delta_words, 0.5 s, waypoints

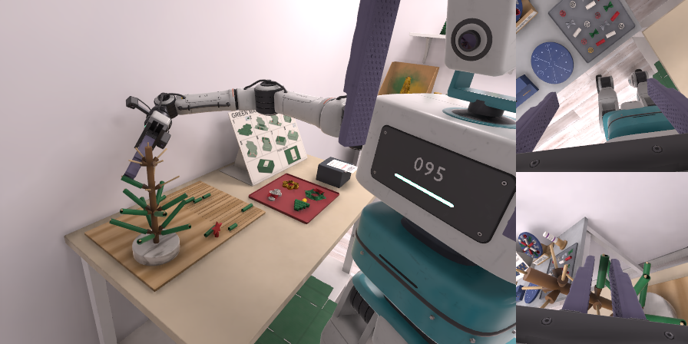R -280 348 659, -12 43 -90, -50 75 43, 22. L 120 79 196, 0 100 0, -42 0 91, 128. Base. Camera 581, 3 43 90, 100 -8 0

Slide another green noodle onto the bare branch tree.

R right 18 up 10 away 97 tipaway 6 ccw 7 tipleft 23 close 4 L right 0 B500500500
